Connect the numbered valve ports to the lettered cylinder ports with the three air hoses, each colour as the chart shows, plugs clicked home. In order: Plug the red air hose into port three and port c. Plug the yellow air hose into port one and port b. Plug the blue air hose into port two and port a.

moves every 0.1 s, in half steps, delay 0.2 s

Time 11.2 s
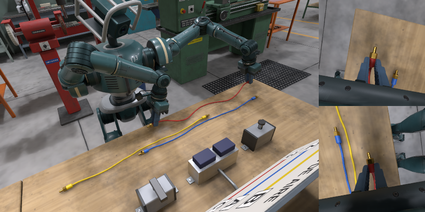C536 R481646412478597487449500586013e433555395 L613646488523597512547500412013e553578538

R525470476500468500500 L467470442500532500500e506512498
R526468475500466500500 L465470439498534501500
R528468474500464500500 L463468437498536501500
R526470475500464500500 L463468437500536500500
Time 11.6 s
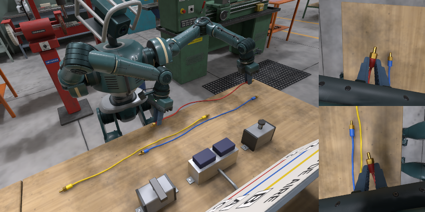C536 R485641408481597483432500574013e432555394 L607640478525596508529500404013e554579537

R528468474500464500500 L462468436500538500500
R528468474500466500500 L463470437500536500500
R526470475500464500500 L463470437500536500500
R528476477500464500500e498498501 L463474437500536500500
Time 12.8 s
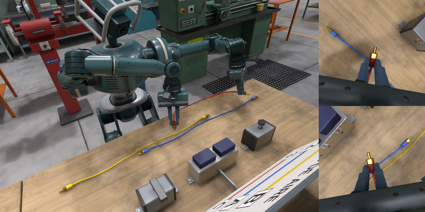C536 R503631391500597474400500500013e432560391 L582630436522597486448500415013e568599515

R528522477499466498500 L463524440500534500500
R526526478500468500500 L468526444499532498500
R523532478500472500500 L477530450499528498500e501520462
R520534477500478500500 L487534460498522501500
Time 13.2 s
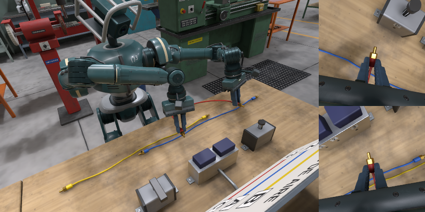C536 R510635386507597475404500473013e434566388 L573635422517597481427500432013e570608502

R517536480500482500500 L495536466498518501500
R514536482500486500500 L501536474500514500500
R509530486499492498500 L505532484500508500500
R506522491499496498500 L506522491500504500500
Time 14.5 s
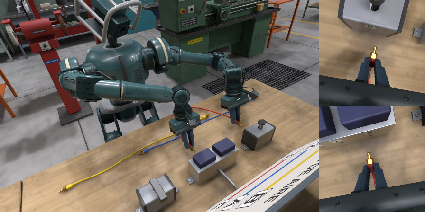C536 R516649378512597477413500451013e436577386 L571648409513597478413500451013e570614494

R503504470 L528504487
R504504469 L528502484
R504502472500498500500 L525502484
R508500477 L518502481
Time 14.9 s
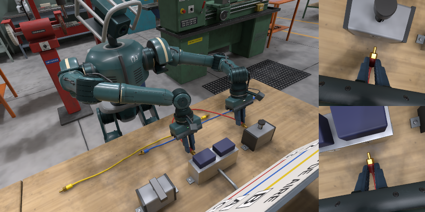C536 R516649373512597477413500451013e436578385 L576649407513597478413500450013e570615492

R510500480 L513500480
R511500482 L511500482
R512500479 L512498479
R515500474 L515498476
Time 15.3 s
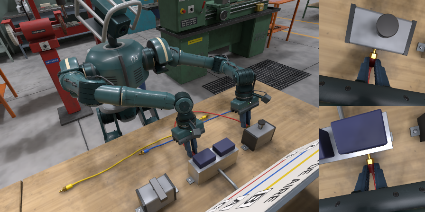C536 R517649368512597478413500451013e437581385 L580649403512597479413500450013e570616488

R515500474 L515500474
R515500474498500497500 L515500474
hold
R508500487 L509500486
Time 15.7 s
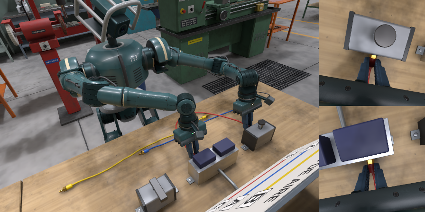C536 R519649366511597479413499451014e440583387 L581649401511597481413500451013e569617484

R504500492 L507500492
R502500496 L503500498
R500500500 L500500500
R498500501 L500498500
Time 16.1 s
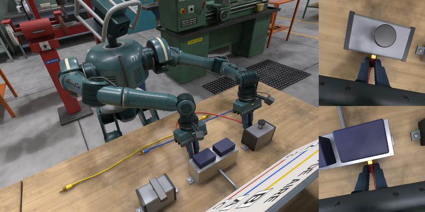C536 R519649366512597479413500451013e439583386 L581649401512597480413500451013e569617484

hold
hold
R500498500500500500517 L500498500499500498517
hold
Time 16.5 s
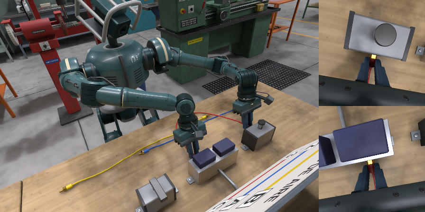C536 R519649366512597478413500451013e438582385 L581649401512597478413500451013e569617485

hold
hold
hold
R498494501 L498494501
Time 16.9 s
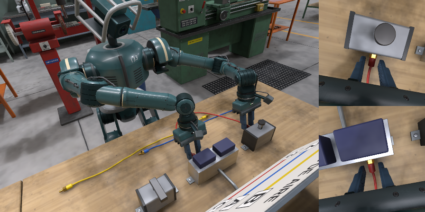C536 R519649366512597478413500451030e438582386 L581649401513597478413500450030e569616485

R498484504 L498484504
R493470510500504500500 L496470511500496500500
R488458517500510500500 L490458517500490500500
R477450520500518500500e485454504 L484450525500482500500
R463450517500526500500 L480452530500474500500
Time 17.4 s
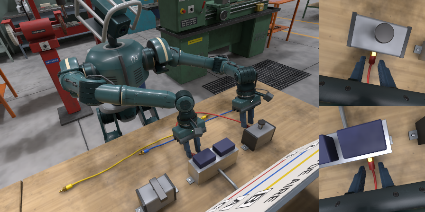C536 R518646367512597478412500452030e438580385 L580645403513597478414500449030e570615486

R442462509500530500500 L476462531500468500500
R426476498500534500500 L472476529501464502500
R414490485501536502500 L471490524501462502500e502488506
R403500477501536502500 L468500521500462500500e503482508
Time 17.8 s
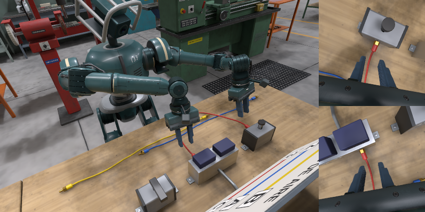C536 R510635371508597475405500469030e431569385 L576635409517596480425500434030e570612488

R399504475500536500500 L467502520500462500500e502486503
R399504475500536500500 L468502521501464502500e504480505
R398502474501536502500 L468504521501464502500e504476505
R397502472501536502500 L467504522500462500500e502484499
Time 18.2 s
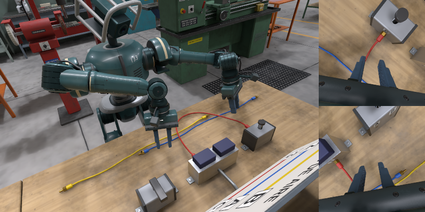C536 R489635367502597474400501496030e416563380 L569634414522596486447500415030e571610489

R398504474501536502500 L466502521500462500500e502486496
R400504477501536502500 L467502522501462502500e502480496
R399502475498536501500 L468504521501462502500e502478496
R398504474498536501500 L466504521500462500500e502478496
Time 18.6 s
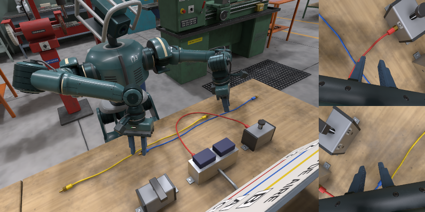C536 R466635362494597475403500523030e398559377 L562635418525596493473500404030e572605490

R401508474501536502500 L466506521500462500500e502480496
R400510477501536502500 L467510522501462502500e501484494
R400514477500536500500e417530502 L467516522501462502500e500488493
R399518475500536500500e414542505 L466518521500462500500e500490490
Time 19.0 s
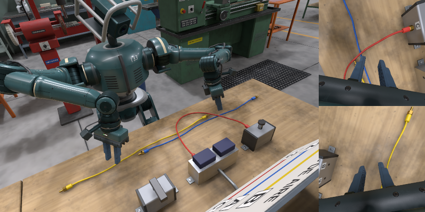C536 R444636356487597478413500549030e380559377 L554635423526596500502500400030e572601489

R399520475500536500500e416550508 L464520519500462500500e500490490
R402518476498536501500e418556511 L466520521500464500500e500492490
R413518480500532503500e432550513 L472516519500468500500
R424516482501528502500 L475516516501472502500
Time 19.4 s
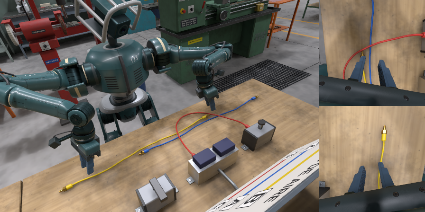C536 R421640351482597482430500572030e361567379 L547639428525597508531500405030e572598487

R448510487500518500500 L481512512501480502500
R467506492498512501500 L488508507500486500500
R486502498
hold
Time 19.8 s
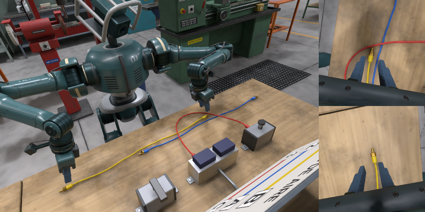C536 R405643348479597486446500584030e348575382 L541643431522597513550500414030e572598485

R500500500
hold
R500502500 L500502500500500500496
R500510500 L503508500
R500522500 L507518500500500500496
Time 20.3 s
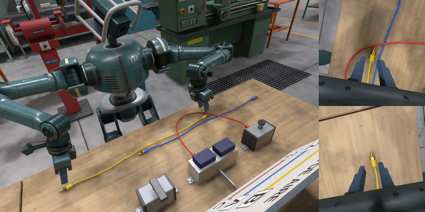C536 R403644348477596486448500585030e347576383 L540643432522597513553500415030e572599485

R500538500 L510530500
R501548502502500499500e497530492 L508538501
R498548501 L506540501
R498540501 L502536499
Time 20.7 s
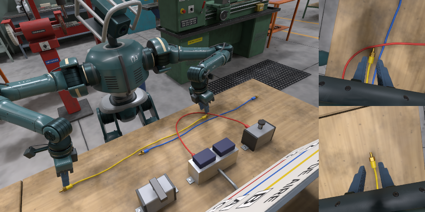C536 R403649348477596486448500585030e348578382 L542647432522597514553500415023e572600486

R501526502 L498528497
R502516499 L492524496
L492514496
R500502500 L494508495
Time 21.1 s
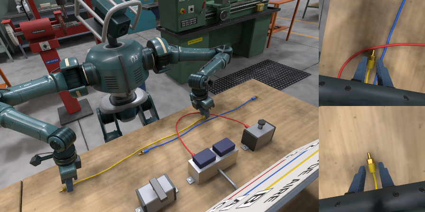C536 R403657348478597487448499585030e348582381 L542655432522597514553500415023e572603486

hold
R500502500500500500470 L496506498501500502477
L496506498
hold
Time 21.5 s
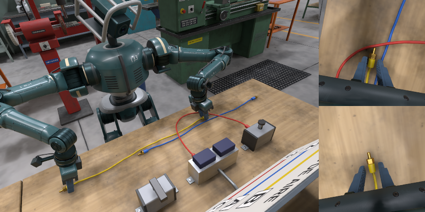C536 R403658348478597487448500585030e348583380 L541656431523596513553499415023e571603485

hold
R500498500
hold
L497504502
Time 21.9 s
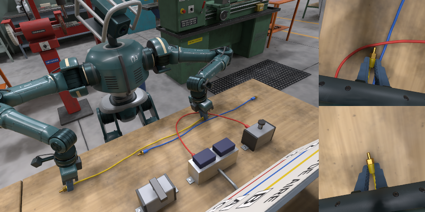C536 R403658348478597487448500585014e348583380 L541656430523596513553499415013e571603485

R503490500 L494498502
R505478504 L492486499
R510466507 L491466494
R513456508 L488454491
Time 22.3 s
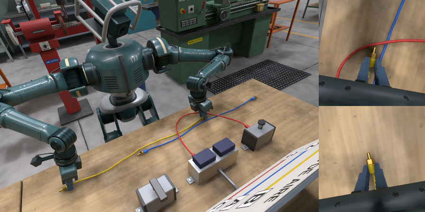C536 R403657348478597487448500585013e348582381 L540656430522596514553500415013e571603484

R512462506 L490462493
R506476505 L492476496
R502488503 L496486498
R501496502
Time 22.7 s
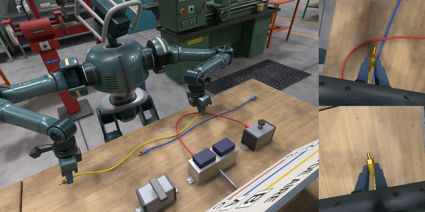C536 R405649349478597487448500585013e349580381 L538648429522597514553500415013e571601481

hold
hold
R504498499500498500500 L499498496500504500500e500488497
R510494500500492500500 L500492493500510500500e502484499
R521486502500486500500 L499486488498516501500e501480494
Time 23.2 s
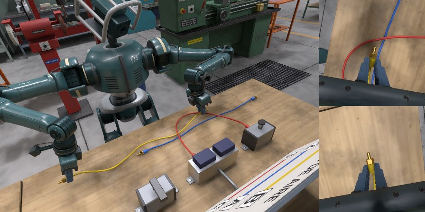C536 R406648350478597487448500585013e349579381 L538647429522596514553500415013e571601480

R531480502500480500500 L500482483498522501500e500482490
R540474503500472500500 L499474476500528500500e496478485
R545472504500468500500 L498470471500532500500e496472481
R548470504500466500500 L498468471500536500500e495474484
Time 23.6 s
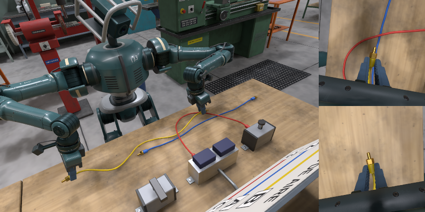C536 R410645350479597485440500580013e351577380 L538644426523597511542500409013e571597479

R550468503500466500500 L500468470500536500500e496472488
R551466505500466500500 L499466468500536500500e495472486
R551466505500464500500 L499466468500536500500e495476486
R550470503500464500500 L497468470500536500500e496482488
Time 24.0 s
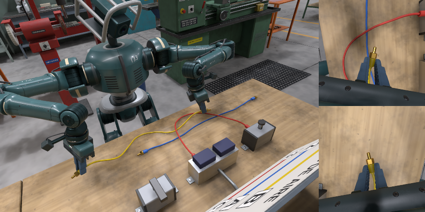C536 R421638350483597480421499562013e357574378 L537637420526597505517500402013e570591476

R550470503502466499500 L497468470498536501500e494484489
R551474505502466499500 L499474468498536501500
R551480505499466498500 L499480468500538500500
R551492505499466498500 L497490470500538500500
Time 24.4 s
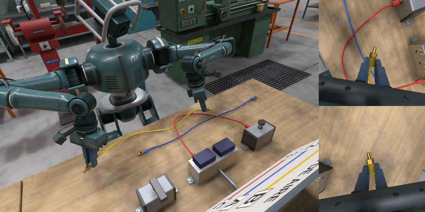C536 R432631351490597477408499539013e364570376 L537629413526597497489500401013e569586473

R551502505500466500500e534494492 L496500468500536500500
R549512506500464500500e534498492 L497512470500536500500
R551518505500464500500 L497518470498536501500
R551520505500466500500 L497520470498536501500
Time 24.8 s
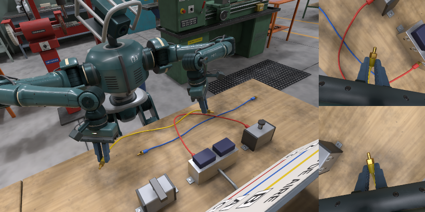C536 R443629352496597475401500513013e371568375 L536627406524597490462500408013e568586470

R549522506500466500500 L496522471500536500500
R549522506499466498500 L496522471499536498500
R548524504499466498500 L497522470497536500500
R544526502500470500500 L498526471498532501500
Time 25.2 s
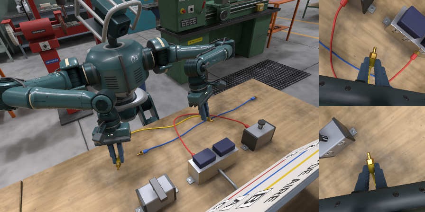C536 R454633353503597475401499485013e379570372 L536632399520597484437500422013e568588468

R540530497500472500500 L501530472500528500500
R534534492500476500500 L502534473500524500500
R526538488500482500500 L505538476500520500500
R516536485500488497500 L507536480500514500500
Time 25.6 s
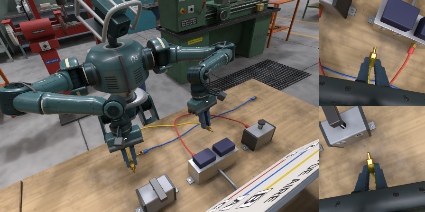C536 R464639353509597476407499462013e385574370 L535637392516597479420500440013e568591466

R510530487500492497500 L508532484500508500500
R504522489500494500500 L506522491500504500500
R502516493 L504514495498502501500
L502506496498502501500
